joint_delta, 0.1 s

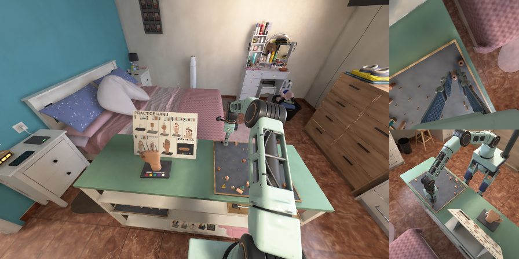R joints 9 63 14 60 -15 59 -71, 678 -26 873, 0 0 -100, 97 -24 0, 17. Torso joints 397. Base. Camera 5 142 1543, 76 6 -65, 8 -100 0

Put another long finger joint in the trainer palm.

R500471504504504526501494 B500500500
